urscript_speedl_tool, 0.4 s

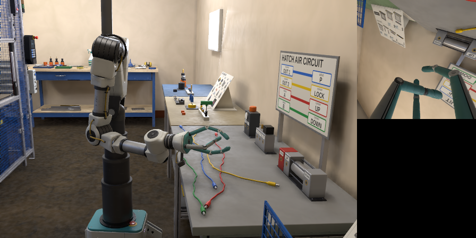R 175 369 1167, 90 -10 -43, 41 -16 90, 52, tips 0 53 154, 19 11 199, -19 11 199. Base. Camera 545, 0 23 97, 100 -1 0

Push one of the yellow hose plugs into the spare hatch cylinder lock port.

speedl(in_tool([0.080, 0.012, 0.070, 0.19, 0.22, 0.61]), a=5)
rq_move(180)
set_thumb([0.000, 0.000, 0.000])
set_index([0.000, 0.000, 0.000])
set_middle([0.000, 0.000, 0.000])
set_base([0.000, 0.000, 0.000])
